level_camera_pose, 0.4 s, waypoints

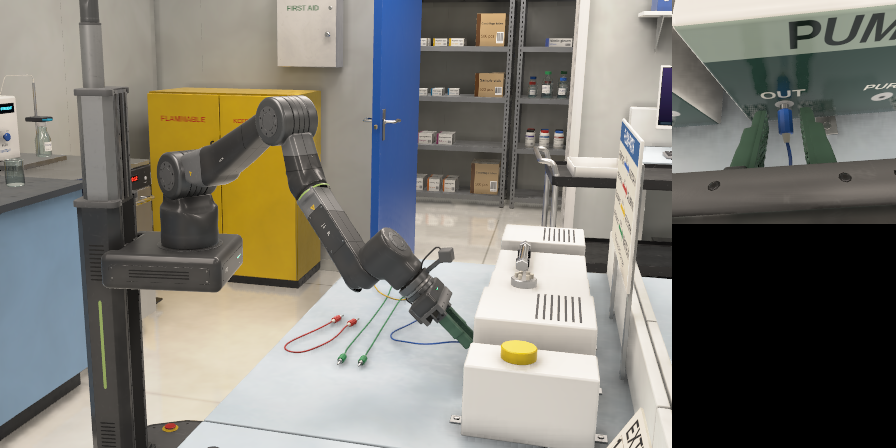R 252 539 1386, 70 69 -19, -27 0 -96, 28. Base. Camera 598, 0 22 97, 100 -1 0
R563635597570569481473500404028 B500500500

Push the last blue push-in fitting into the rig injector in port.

R557626603571570489484500401028
